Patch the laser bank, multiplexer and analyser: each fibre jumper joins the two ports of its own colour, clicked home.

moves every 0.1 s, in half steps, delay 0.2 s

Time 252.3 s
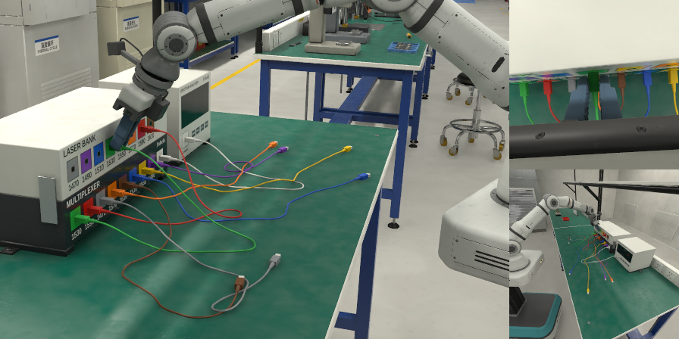C519 R441592555453588513529501596012e557517556

R504498500
hold
hold
R504498500502500500517
hold
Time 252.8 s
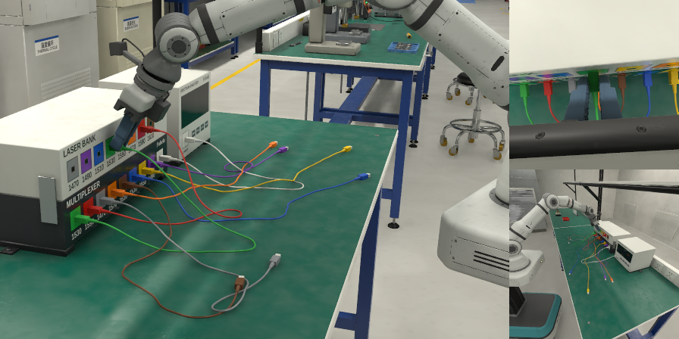C519 R441592555452587513529502596012e558516556

hold
hold
hold
hold
hold
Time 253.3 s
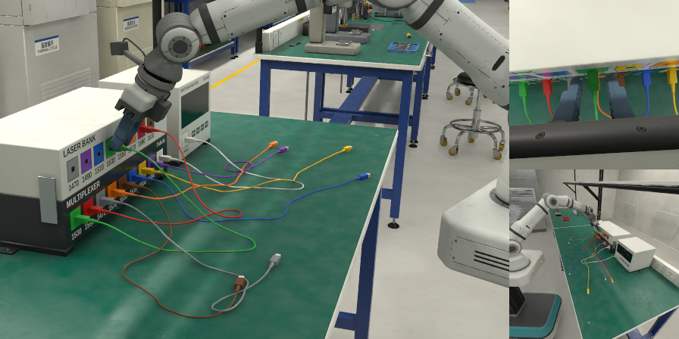C519 R442592555452587514529501596029e559515556

hold
R510490501500506500500
R526482505500514500500
R553478517500526500500
R577484530498538498500
R596492541500548500500
R608502550500554500500
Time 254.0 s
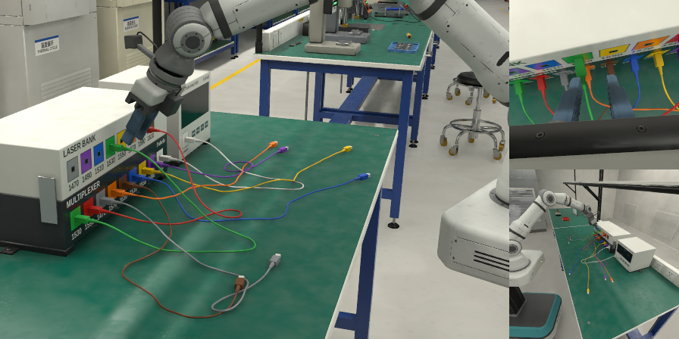C519 R452589559455587522546501589029e565507556

R611508552500556498500
R611512556500556498500
R611516558500556498500
R611520558500556498500
R609522558500556498500
